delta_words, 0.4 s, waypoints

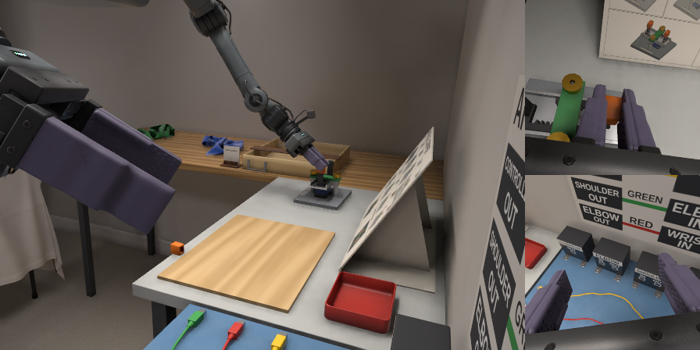R -71 85 267, 83 55 8, 15 -9 -98, 94. L 191 319 1213, 71 61 -36, -45 -1 -90, 17. Base. Camera 1263, 1 28 96, 100 -3 0

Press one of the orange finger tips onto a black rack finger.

R right 0 L down 9 tipaway 0 close 16 B500500500
